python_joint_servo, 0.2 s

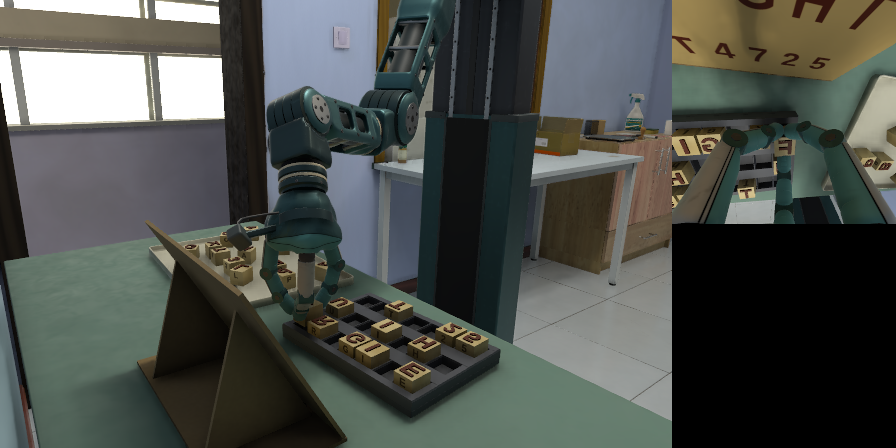R joints -14 31 70 21 -75 135, 564 141 54, -4 -13 -99, -55 -83 13, 21, tips 0 -10 152, 8 5 151, -32 19 153. Torso joints 701. Base. Camera 960 600 332, -69 -68 -27, -70 71 1
arm.servo_j([-0.242, 0.533, 1.219, 0.364, -1.311, 2.363])
arm.gripper.move(0.021)
arm.move_thumb(0.000, -0.010, 0.152)
arm.move_index(0.008, 0.005, 0.151)
arm.move_middle(-0.032, 0.019, 0.153)
torso.move(0.701)
base.move(0.000, 0.000, 0.000)

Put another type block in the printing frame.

arm.servo_j([-0.242, 0.533, 1.187, 0.368, -1.281, 2.351])
arm.gripper.move(0.006)
arm.move_thumb(0.000, -0.006, 0.150)
arm.move_index(0.004, 0.002, 0.149)
arm.move_middle(-0.019, 0.011, 0.149)
